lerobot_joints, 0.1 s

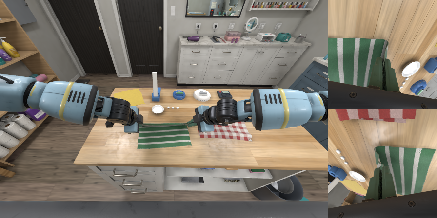R joints 117 43 -122 111 -111 32 159, 511 -135 927, 37 43 -83, -90 -7 -43, 3. L joints 121 31 -125 112 62 -49 5, 509 122 924, 41 -15 -90, 91 6 41, 3. Torso joints 472. Base. Head 0 45. Camera 150 0 1395, 71 0 -71, 0 -100 0
{"right_j1.pos": 116.7, "right_j2.pos": 43.5, "right_j3.pos": -122.0, "right_j4.pos": 110.9, "right_j5.pos": -111.4, "right_j6.pos": 31.8, "right_j7.pos": 159.5, "right_grip.pos": 3, "left_j1.pos": 121.2, "left_j2.pos": 31.3, "left_j3.pos": -125.2, "left_j4.pos": 111.6, "left_j5.pos": 61.7, "left_j6.pos": -48.9, "left_j7.pos": 5.2, "left_grip.pos": 2, "t1.pos": 472.2, "forward.pos": 0.0, "left.pos": 0.0, "turn_left.pos": 0.0, "pan.pos": 0.0, "tilt.pos": 45.0}

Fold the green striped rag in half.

{"right_j1.pos": 112.1, "right_j2.pos": 46.4, "right_j3.pos": -119.0, "right_j4.pos": 113.7, "right_j5.pos": -122.0, "right_j6.pos": 32.5, "right_j7.pos": 164.7, "right_grip.pos": 4, "left_j1.pos": 119.6, "left_j2.pos": 32.1, "left_j3.pos": -125.9, "left_j4.pos": 115.2, "left_j5.pos": 51.7, "left_j6.pos": -50.6, "left_j7.pos": 12.5, "left_grip.pos": 4, "t1.pos": 472.6, "forward.pos": 0.0, "left.pos": -0.1, "turn_left.pos": 0.0, "pan.pos": -0.1, "tilt.pos": 44.9}
